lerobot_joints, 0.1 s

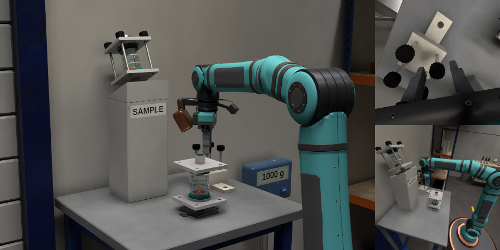R joints -9 3 93 0 84 -57, 685 97 129, 0 0 -100, -91 40 0, 42. Camera -888 584 529, 95 -25 -19, -26 -97 1
{"j1.pos": -8.9, "j2.pos": 3.3, "j3.pos": 93.1, "j4.pos": -0.1, "j5.pos": 83.6, "j6.pos": -57.2, "grip.pos": 38}

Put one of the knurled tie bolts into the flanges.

{"j1.pos": -8.8, "j2.pos": 3.2, "j3.pos": 93.1, "j4.pos": 0.1, "j5.pos": 83.4, "j6.pos": -57.4, "grip.pos": 38}
